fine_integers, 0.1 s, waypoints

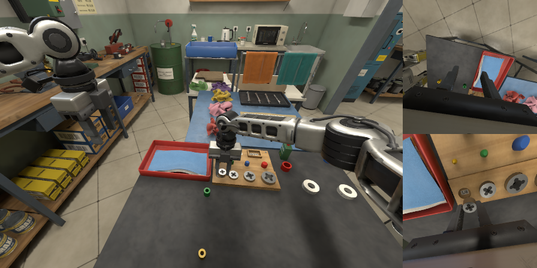R 492 -81 63, -18 2 -98, -10 -99 0, 29. L 437 253 297, 0 -1 -100, 99 -10 0, 50. Base. Head 0 39. Camera 126 0 544, 78 0 -63, 0 -100 0
49164,-8109,6256,-31183,1610,2846,2862,43718,25301,29749,23297,21026,-85,5037,0,0,0,1,6814

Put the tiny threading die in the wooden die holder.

50341,-7486,5524,-31192,1601,2706,0,43747,25308,29666,23249,20979,-9,5037,72,-1,1,19,6814
